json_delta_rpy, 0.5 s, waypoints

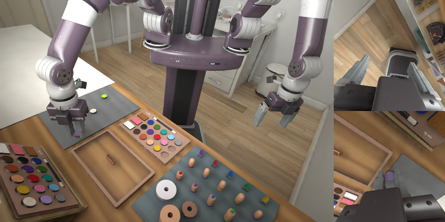R 485 -440 798, 0 0 -100, 0 -100 0, 24. L 429 237 825, 0 0 -100, 0 -100 0, 94. Base. Camera 901 -189 1265, -76 7 -65, 2 100 8

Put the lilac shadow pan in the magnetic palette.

{"right": {"position": {"x": 14.1, "y": 200.7, "z": 13.9}, "rotation": {"roll": 0.3, "pitch": 0.4, "yaw": 0.0}, "grip": 0.00}, "left": {"position": {"x": 0.1, "y": 0.7, "z": -0.2}, "rotation": {"roll": -0.1, "pitch": -0.1, "yaw": 0.0}}}
